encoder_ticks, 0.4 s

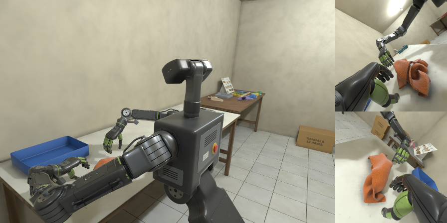R joints 73 29 -71 74 102 -70 -52, 538 -68 883, 1 2 -100, 1 100 2, 60, tips 15 9 124, 21 84 125, 4 85 125, -13 84 122, -27 86 109. L joints 50 48 -59 72 143 -64 -93, 507 167 856, 7 -62 -79, -7 78 -62, 45, tips 15 -17 124, 21 -77 125, 4 -77 125, -12 -78 122, -28 -80 109. Torso joints 375. Base. Camera -318 694 1438, 53 -81 -27, -83 -56 5
2879,2378,1236,2885,3210,1253,1452,60,15,9,124,21,84,125,4,85,125,-13,84,122,-27,86,109,2616,2595,1380,2868,3679,1316,990,45,15,-17,124,21,-77,125,4,-77,125,-12,-78,122,-28,-80,109,375,0,0,2048

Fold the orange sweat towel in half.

2873,2343,1226,2808,3241,1220,1338,60,15,9,124,21,85,125,4,84,125,-13,85,122,-27,86,109,2615,2596,1380,2868,3679,1316,990,46,15,-17,124,21,-76,125,4,-77,125,-12,-77,122,-27,-80,109,375,0,0,2048
